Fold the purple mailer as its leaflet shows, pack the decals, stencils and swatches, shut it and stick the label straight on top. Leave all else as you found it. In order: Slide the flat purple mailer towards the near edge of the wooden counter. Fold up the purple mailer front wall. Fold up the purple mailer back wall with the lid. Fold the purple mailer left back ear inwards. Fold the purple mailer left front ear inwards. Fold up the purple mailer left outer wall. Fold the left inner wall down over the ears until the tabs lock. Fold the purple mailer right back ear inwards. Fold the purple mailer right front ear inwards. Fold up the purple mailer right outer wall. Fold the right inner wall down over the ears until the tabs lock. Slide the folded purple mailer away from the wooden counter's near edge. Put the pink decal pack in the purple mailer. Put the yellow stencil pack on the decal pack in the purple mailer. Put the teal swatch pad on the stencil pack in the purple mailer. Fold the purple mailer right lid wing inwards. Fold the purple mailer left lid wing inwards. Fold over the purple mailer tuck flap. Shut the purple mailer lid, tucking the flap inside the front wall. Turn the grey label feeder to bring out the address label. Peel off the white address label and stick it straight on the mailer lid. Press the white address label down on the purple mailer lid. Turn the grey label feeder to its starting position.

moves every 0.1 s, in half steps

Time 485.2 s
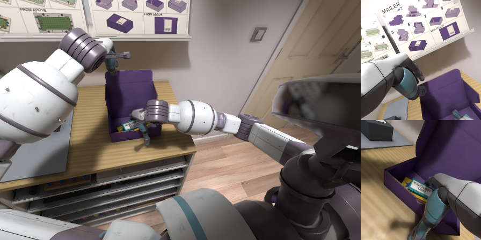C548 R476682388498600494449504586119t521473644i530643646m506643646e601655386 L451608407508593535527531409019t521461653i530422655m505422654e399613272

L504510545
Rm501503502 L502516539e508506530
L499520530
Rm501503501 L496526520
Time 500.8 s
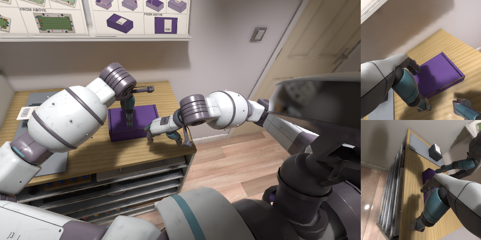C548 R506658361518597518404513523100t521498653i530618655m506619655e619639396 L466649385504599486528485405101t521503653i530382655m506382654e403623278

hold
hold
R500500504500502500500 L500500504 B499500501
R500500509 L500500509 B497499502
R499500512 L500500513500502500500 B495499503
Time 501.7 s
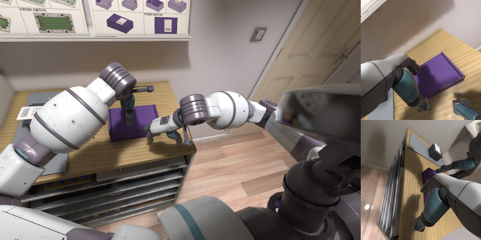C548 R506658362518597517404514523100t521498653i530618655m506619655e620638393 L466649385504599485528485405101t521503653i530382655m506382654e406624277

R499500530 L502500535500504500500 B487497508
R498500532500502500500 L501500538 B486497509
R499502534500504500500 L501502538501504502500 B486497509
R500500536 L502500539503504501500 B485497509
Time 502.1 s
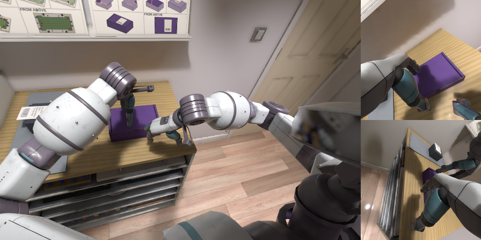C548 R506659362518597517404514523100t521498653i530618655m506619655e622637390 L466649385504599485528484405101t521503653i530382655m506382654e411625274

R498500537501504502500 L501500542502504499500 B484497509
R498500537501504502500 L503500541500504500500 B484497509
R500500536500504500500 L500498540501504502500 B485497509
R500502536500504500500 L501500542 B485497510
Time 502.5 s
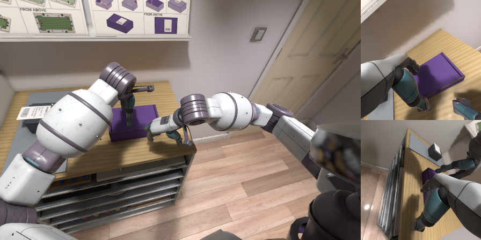C548 R506658362518597517404514523100t521498653i530618655m506619655e624636385 L466649385504599485527485405101t521503653i530382655m506382654e417626272

R497502535500504500500 L500502540500504500500 B485497509
R496500533 L503502537 B486497508
R499498530500502500500 L501500533502502499500 B487497508
R500500527501504502500 L500500531503502501500 B488498508
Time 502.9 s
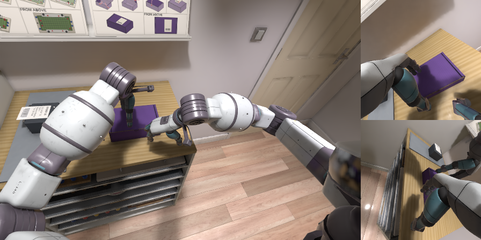C548 R506658362518597517404514523100t521498653i530618655m506619655e626635382 L466649386504599485528485405101t521503653i530382655m506382654e422626269

R499502525 L500500527501502502500 B490498506
R499502521500502500500 L501500524500502500500e504494518 B491498505
R498500519 L501502520500502500500 B493499504
R500500513 L498502514 B495499504
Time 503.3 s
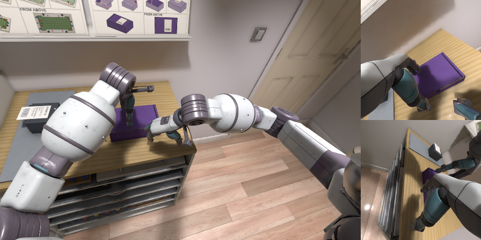C548 R506658362518597517404513523100t521498653i530618655m506619655e627635379 L466649385504599485528485405101t521503653i530382655m506382654e425625267

R499500507e502492504 L498500510 B496499502
R499502503500502500500
hold
hold
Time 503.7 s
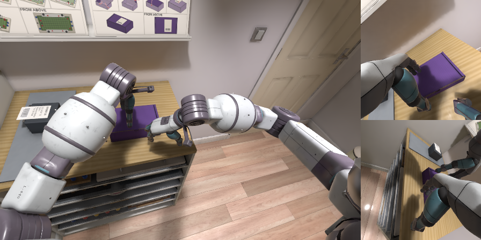C548 R507658362518597517404513524100t521498653i530618655m506619655e627634379 L466649385504599486528485405101t521503653i530382655m506382654e426625267

hold
hold
hold
R510496529492506502500t500502500 L456502502503500501500
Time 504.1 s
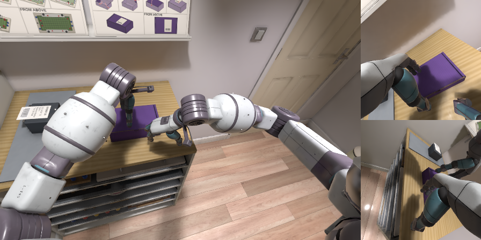C548 R506658362518597517404513524100t521498653i530618655m506619655e627634379 L466649385504599486528485405101t521503653i530382655m506382654e426625267

R518492558487512504500t500505500i500497500m500496500 L411504505504502500500t500503500i500496500m500496500
R520490571484516504500t500508500i500493500m500493500 L391506505504502500500t500507500i500492500m500493500
R520492571484516504500t500510500i500491500m500490500 L394506506505502502500t500509499m500491500
R519490569482516504500t500511500i500490500m500489500 L393506505505502502500t500510498i500491498m500490499e486488471
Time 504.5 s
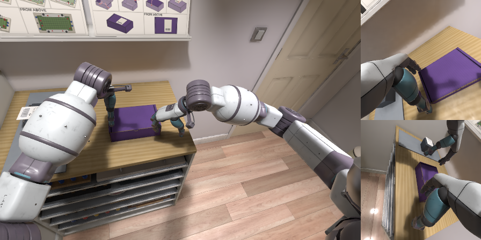C548 R510656375516599504406514532085t521506653i530612655m506611655e634634379 L445650387503599489527488404115t521510653i530374655m506375654e423625260

R521490568482516504500t500511500i500490500m500489500 L394506504505502502500t500510496i500490496m500489497
R521490568485516505500t500509500i500490500m500490500 L395504505505502502500t500510495i500488494m500489496
R521492570485516505500t500503500i500496500m500495500 L395506505505502502500t500506496m500493496
R521492568484516504500t500502500i500496500m500496500 L395506505506500504500i500496498
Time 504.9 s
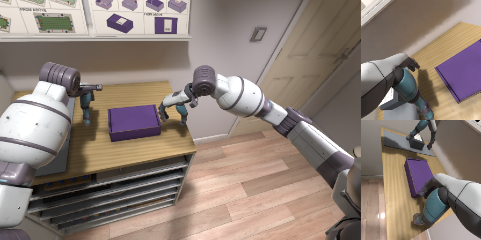C548 R514654389512599490410515541062t521517653i530600655m506599655e640634379 L422651389503600492525491404119t521522647i530362649m506362650e422623256

R521492568484516504500m500499500 L395506505506500504500t502501499i500499499
R521492568485516505500t500509499i500493499m500496499e514490502 L395504505505502502500t501501499e496488502
R521492568485516505500t500501500i500499500m500499500 L395504505505502502500t500501499e499486507
R521490568485514505500 L395504505506502504500e502488513
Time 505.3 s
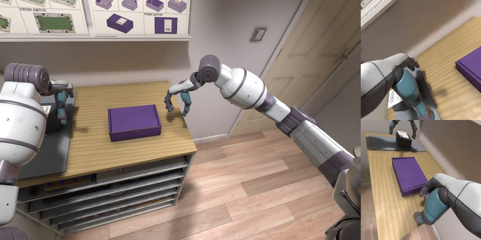C548 R519652403507597476415518549053t521522653i529595654m506596654e643632379 L399653390502600495524495403119t522523647i530361648m506361649e421621257

R518492563487514504500m500501500 L395506505506502504500
R513496538492510502500 L395506505
L402508505505500502500
R500500500500500500500 L428520503
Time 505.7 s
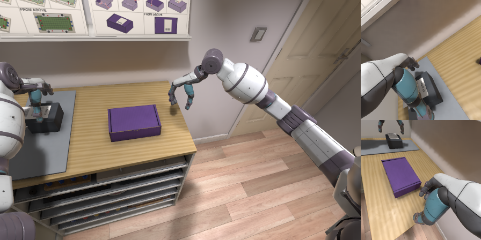C548 R521651412503595469418520553058t521519653i529597655m506597654e644631379 L379654392501600498522498403119t522523647i530361648m506361649e423618264

R499500498 L455536500502500504500
L481526503
hold
L502500499501500502500
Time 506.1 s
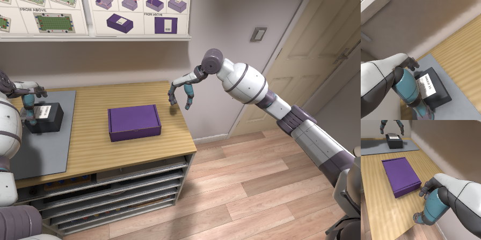C548 R521651412503595469418520553058t521519653i529597655m506597654e643631379 L370659392500600500522500402119t522523647i530361648m506361649e424619266

hold
hold
hold
R500500500 L499500503
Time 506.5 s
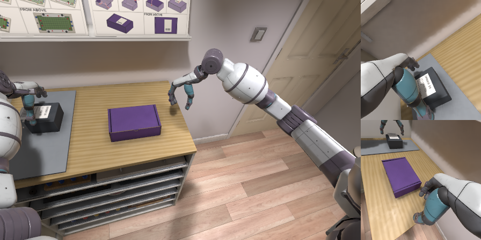C548 R521651412503595469418520553058t521519653i529597655m506597654e643631379 L370659392500600500522500402119t522523647i530361648m506361649e424619266

L500500504
hold
hold
hold
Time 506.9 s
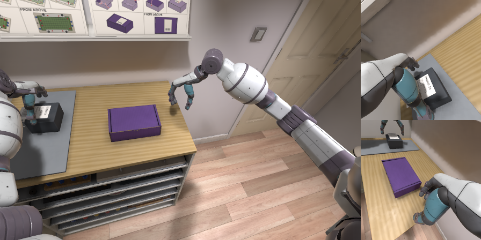C548 R521651412503595469418520553058t521519653i529597655m506597654e644631379 L370659392500600500522500402119t522523647i530361648m506361649e424619266

R499500498 L502516504
L504534509
L504546509
L500546504
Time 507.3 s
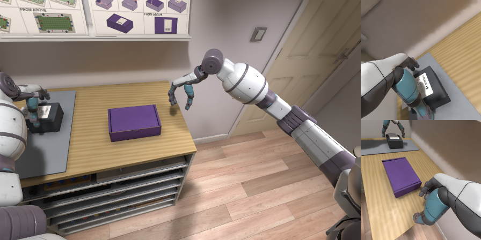C548 R521651411503595469418520553058t521519653i529597655m506597654e644631379 L371665394500600500522500402119t522523647i530361648m506361649e426621267

L500548500
L500546500e504514498
L500530500
hold
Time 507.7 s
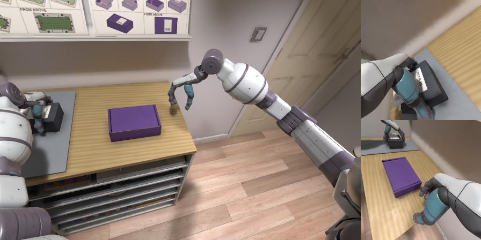C548 R521651411503595469418520553058t521519653i529597655m506597654e643631379 L371674394500600500522500402119t522523647i530361648m506361649e426624268

hold
Lt499500500
Lt499499500i500502501m500501501
Li500505503m500505503
Lt500499500i500508505m500508505
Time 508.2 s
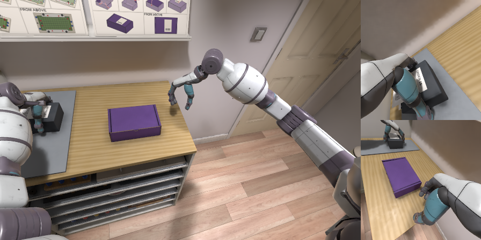C548 R521651411503595469418520553058t521519653i529597655m506597654e643631379 L371674394500600500522500402119t521522647i530363649m506362650e426624268

Lt500501500i500510505m500510504
Lt500501500i500501500m500511502
Lt500496502i499507503m500501500
Lt501484505i499512504m500501500
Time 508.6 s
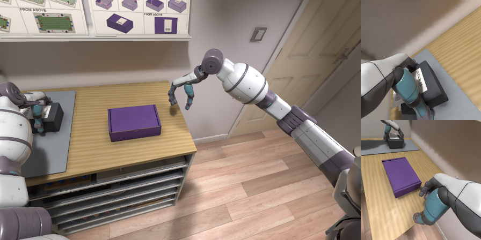C548 R521651411503595469418520553058t521519653i529597655m506597654e643631379 L371674394500600500522500402119t521523647i530365651m506374654e426624268

Lt501475506i499519506m500503501
Lt500475505i499524507m500507501
Lt500479504i499525507
hold
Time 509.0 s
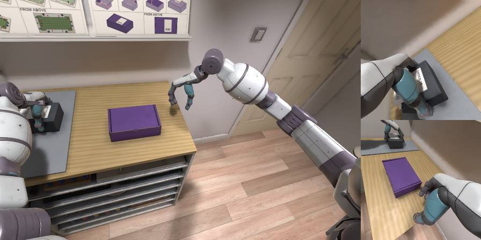C548 R521651411503595469418520553058t521519653i529597655m506597654e643631379 L371673394500600500522500402119t522514650i531363650m506375655e426624267

Lt500482503
hold
hold
L500504500
L500498500500494500500
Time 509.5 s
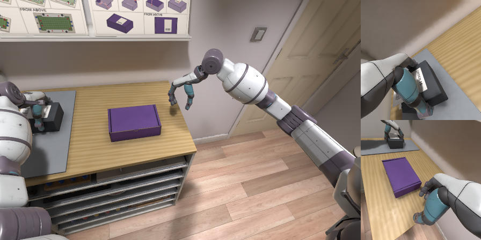C548 R521651411503595469418520553058t521519653i529597655m506597654e643631379 L371673394500600500523500403119t521513650i531364651m506375655e426624268

L500492500500486500500
L501492502500474500500
L501492502500466500500
L498492501500460500500t505484503i496525506m499506500
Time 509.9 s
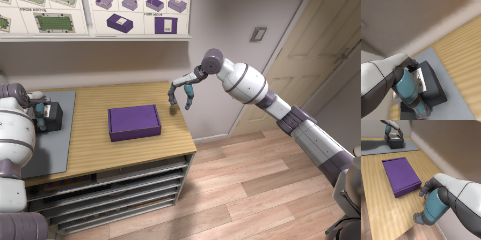C548 R521651411503595469418520553058t521519653i529597655m506597654e644631379 L371673394500600500540500408119t516512649i533365651m507374655e426625265

L498492501500456500500t508484504
R502500499 L500492500498456501500
L500492500499458503500t508484504
L502492499501458502500
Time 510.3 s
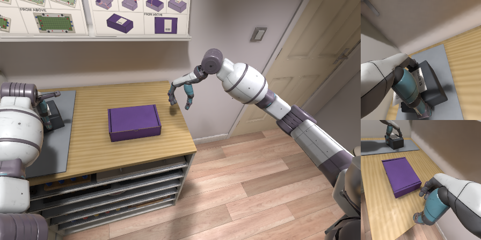C548 R521651412503595469418520553058t521519653i529597655m506597654e644631379 L371673394500600500561500421119t519513650i532367652m506374654e426626265

L502492499500456500500
L502492504501456502500t507484503i496524507m499508501
L502492504501458502500e506492521
L504492503501458502500t506486502i496528508
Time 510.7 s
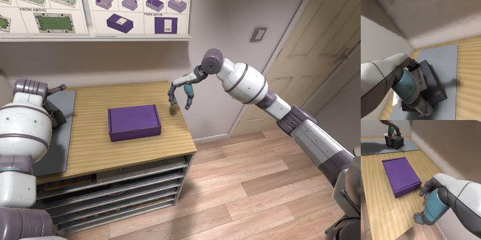C548 R521651412503595469418520553058t521519653i529597655m506597654e644631379 L370673394500600500583500445119t522512651i532359649m506372654e427625267

L503494501499458503500
L500494500498458501500t505488501i496531509m499508501
L500494500500456500500t505491501i496529509m499507501
L503494501500456500500t504494500i496528508
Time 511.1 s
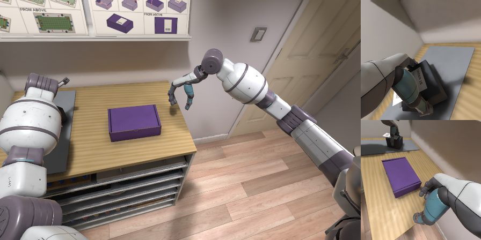C548 R521651412503595469418520553058t521519653i529597655m506597654e644631379 L370673394500600500596500470119t522511651i532360649m506372654e430625273

L502494499498456501500t504492501i496529508m500508501
L502494499498456501500t504489502i496530508m500508501
L502494499500456500500m500508501
L502494499500456500500t506486503
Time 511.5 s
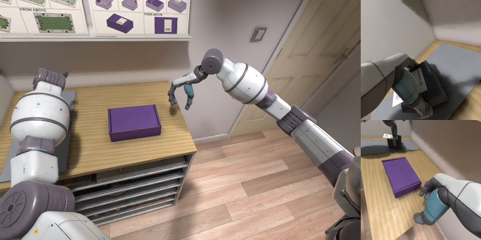C548 R521651412503595469418520553058t521519653i529597655m506597654e644631379 L370673394500600501600500495119t521513650i531367652m506374655e434624282

L502494499498456501500i496525506
L504496498498456501500
L504498498500456500500
L502502499500456500500
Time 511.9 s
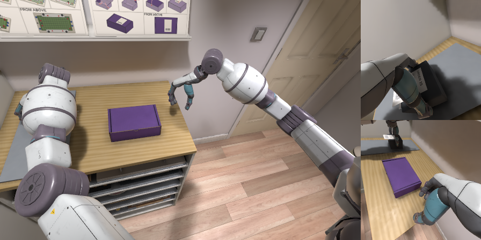C548 R521651411503595469418520553058t521519653i529597655m506597654e644631379 L370673394500600501596500527119t520513649i531367652m506375655e440622292

L502506499497458499500
L504506498497472499500
hold
hold
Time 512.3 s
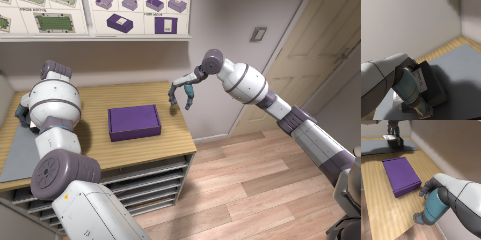C548 R521651411503595469418520553058t521519653i529597655m506597654e644631379 L370673394500600500592500539119t522513650i530367652m506375655e446618300

L501508497500492500500
hold
hold
Lt501489502i498518505m500503500
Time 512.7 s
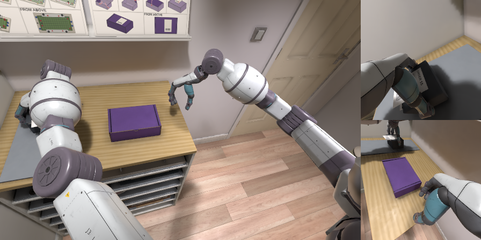C548 R521651411503595469418520553058t521519653i529597655m506597654e644631379 L370673394500600500591500542119t526514650i529367652m505376655e447617301

Lt499496501i500506502m500501500
Lt499500500i501500500m500499500
Lt499501499
Lt499501499i500501500m500499500
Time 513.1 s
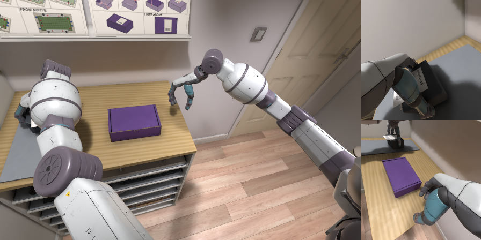C548 R521651411503595469418520553058t521519653i529597655m506597654e644631379 L370673394500600500591500543119t526515649i531364650m505374655e447617301

Lt499501499i499501500
L504506500t497503499i499499499m500497501
Lt503505498i499497498m500495500
Lt499504498m500497499
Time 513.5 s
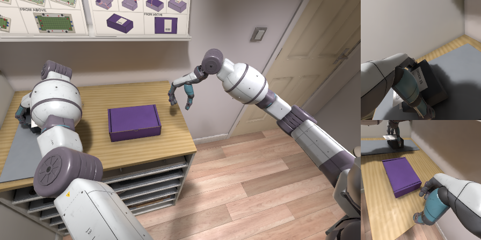C548 R521651411503595469418520553058t521519653i529597655m506597654e644631379 L370674394500600500591500542119t526520647i530361649m505370655e447618301

Lt500500499i499498498m500499499
Lt499498501
Lt499498502i500500499m500499500
L500494500t498501501i501501501m501495498
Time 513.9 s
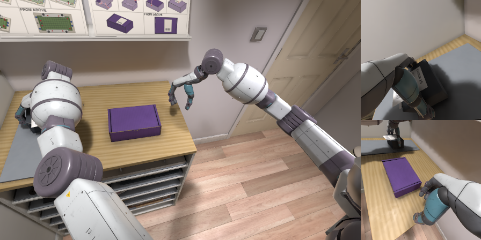C548 R521651411503595469418520553058t521519653i529597655m506597654e644631379 L370674394500600500591500542119t525519648i529360647m505369654e447618301

L500466500t498502500m501492495
L500436500t498503499e484470495
L500420500m500496497
L500424500t499502499
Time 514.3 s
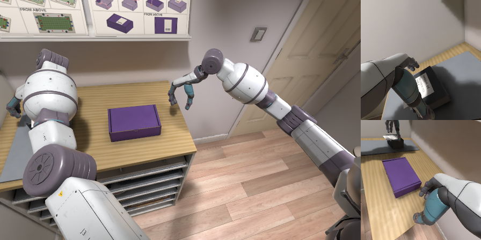C548 R521651411503595469418520553058t521519653i529597655m506597654e644631379 L370660394499600500591500542119t522522647i530361648m506361649e444613300

L500454500
hold
L498502501
hold
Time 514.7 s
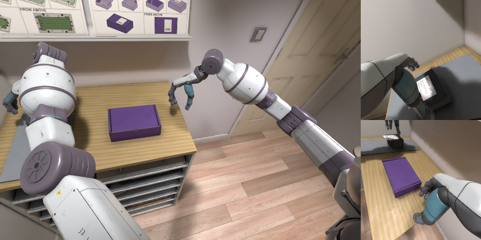C548 R521651411503595469418520553058t521519653i529597655m506597654e644631379 L370657394500600500591500542119t522522647i530361648m506361649e444610300

L502498499500502500500t500500501i500502501m500501501
L505498493502512508500t500496503i500506503m500505503
L508496485506522517500t500492505i500509505m500508505
L509494478508526521500t500490505i500510505m500510504
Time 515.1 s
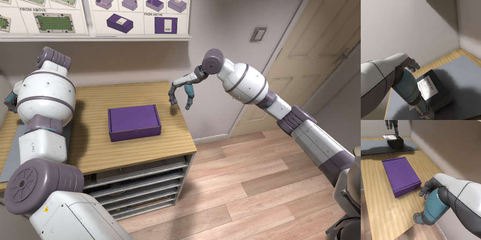C548 R521651412503595469418520553058t521519653i529597655m506597654e644631379 L371656393493600502594506534119t522519650i530366651m506366652e438616292

L511492477508528521500t500489503i500510503m500510502
L513492478509528522500t500489502i500510502m500511501e453528407
L514494479509528522500t499492501i500509500m500511500e457520410
L513494480508530521500t499497500i500509500m500511500
